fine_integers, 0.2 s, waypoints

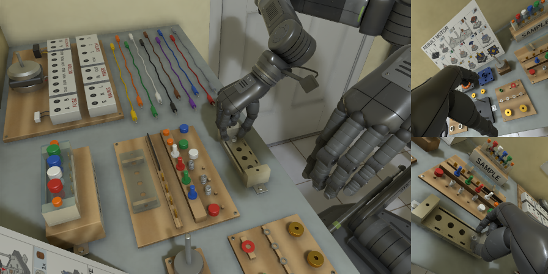R 489 -268 36, 5 -1 -100, 98 -17 5, 10, tips 15 29 124, 15 64 125, 7 44 73, -10 41 65, -22 40 58. L 531 12 240, 0 0 -100, -100 0 0, 96, tips 15 12 123, 21 -106 124, 4 -106 125, -13 -107 122, -28 -104 102. Camera 825 158 517, -39 -63 -67, -86 51 2
48888,-26792,3602,23778,19941,548,995,1467,2905,12384,1513,6442,12527,656,4357,7309,-979,4080,6454,-2186,3983,5813,53079,1175,23997,22214,-22213,-47,9600,1503,1197,12309,2112,-10564,12424,395,-10618,12530,-1257,-10691,12154,-2816,-10437,10222

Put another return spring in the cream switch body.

49567,-26488,4669,23389,20325,472,1035,1466,2829,12383,1494,6474,12612,649,4360,7307,-979,3980,6554,-2184,3988,5804,53059,1179,24012,22210,-22218,-25,9600,1503,1197,12309,2112,-10564,12424,395,-10618,12530,-1257,-10691,12154,-2816,-10437,10222
